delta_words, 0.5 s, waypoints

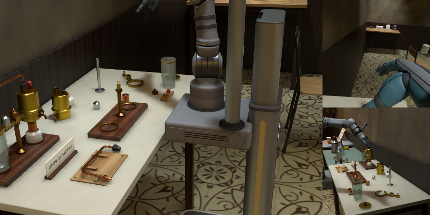R -82 366 1960, -52 77 37, 59 1 80, 81, tips 13 -10 103, 20 89 104, 5 90 105. Base. Camera 733, -1 40 92, 100 3 0

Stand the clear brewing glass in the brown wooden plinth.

R right 66 down 82 away 23 tipnear 1 ccw 26 tipright 2i500500500m500500500 B500500500
